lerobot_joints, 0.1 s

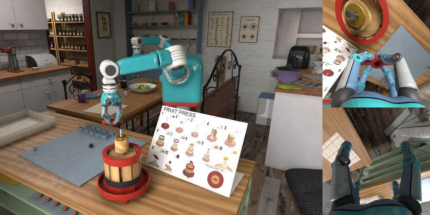R joints 103 78 -82 114 -67 90 147, 394 -280 319, 0 0 -100, 0 100 0, 126, tips 0 -73 123, 72 0 123, 0 72 123, -72 0 123. L joints 60 120 -78 78 -64 82 29, 247 731 268, 0 0 -100, 53 85 0, 22, tips 0 16 122, 15 0 122, 0 -20 123, -22 0 123. Torso joints 514. Base. Camera -94 1620 632, 15 -94 -31, -99 -15 0
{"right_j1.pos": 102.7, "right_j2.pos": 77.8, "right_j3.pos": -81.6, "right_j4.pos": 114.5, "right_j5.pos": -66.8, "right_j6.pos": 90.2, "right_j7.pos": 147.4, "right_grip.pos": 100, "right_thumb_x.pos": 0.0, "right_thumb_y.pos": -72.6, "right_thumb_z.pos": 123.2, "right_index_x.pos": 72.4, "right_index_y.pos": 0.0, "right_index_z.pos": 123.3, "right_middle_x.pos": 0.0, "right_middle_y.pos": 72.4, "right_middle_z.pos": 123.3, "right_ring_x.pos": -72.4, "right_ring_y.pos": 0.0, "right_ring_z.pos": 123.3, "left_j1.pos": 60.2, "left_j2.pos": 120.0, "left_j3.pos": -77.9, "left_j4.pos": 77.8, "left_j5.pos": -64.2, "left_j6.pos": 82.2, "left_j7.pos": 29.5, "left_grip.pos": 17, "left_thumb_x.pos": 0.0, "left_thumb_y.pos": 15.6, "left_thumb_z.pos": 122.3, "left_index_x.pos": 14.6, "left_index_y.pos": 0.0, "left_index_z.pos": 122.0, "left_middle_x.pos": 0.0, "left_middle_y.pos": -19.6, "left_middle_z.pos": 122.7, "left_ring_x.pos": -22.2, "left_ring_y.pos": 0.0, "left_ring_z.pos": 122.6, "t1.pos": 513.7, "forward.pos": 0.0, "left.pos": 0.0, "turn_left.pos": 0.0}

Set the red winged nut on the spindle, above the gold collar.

{"right_j1.pos": 102.7, "right_j2.pos": 77.8, "right_j3.pos": -81.6, "right_j4.pos": 114.4, "right_j5.pos": -66.8, "right_j6.pos": 90.2, "right_j7.pos": 147.4, "right_grip.pos": 100, "right_thumb_x.pos": 0.0, "right_thumb_y.pos": -72.5, "right_thumb_z.pos": 123.2, "right_index_x.pos": 72.3, "right_index_y.pos": 0.0, "right_index_z.pos": 123.3, "right_middle_x.pos": 0.0, "right_middle_y.pos": 72.3, "right_middle_z.pos": 123.3, "right_ring_x.pos": -72.3, "right_ring_y.pos": 0.0, "right_ring_z.pos": 123.3, "left_j1.pos": 60.1, "left_j2.pos": 121.0, "left_j3.pos": -78.1, "left_j4.pos": 68.6, "left_j5.pos": -63.3, "left_j6.pos": 86.4, "left_j7.pos": 16.0, "left_grip.pos": 6, "left_thumb_x.pos": 0.0, "left_thumb_y.pos": 2.5, "left_thumb_z.pos": 115.3, "left_index_x.pos": -3.4, "left_index_y.pos": -2.0, "left_index_z.pos": 111.5, "left_middle_x.pos": 0.0, "left_middle_y.pos": 4.4, "left_middle_z.pos": 109.7, "left_ring_x.pos": 0.8, "left_ring_y.pos": -1.5, "left_ring_z.pos": 110.6, "t1.pos": 513.8, "forward.pos": 0.0, "left.pos": 0.0, "turn_left.pos": 0.0}
